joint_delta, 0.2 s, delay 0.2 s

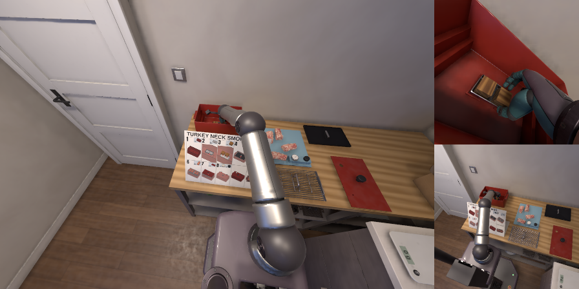R joints -17 73 6 48 -34 27 42, 775 225 40, 0 0 -100, 100 2 0, 48, tips 15 15 124, 24 79 125, 6 79 125, -10 41 61, -22 40 56. Torso joints 793. Base. Camera 18 165 790, 60 8 -80, 13 -99 0

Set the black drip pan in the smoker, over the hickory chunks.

R514420485557515524527484t500508500i500489500m500490500r500500505l501499504 B500500500
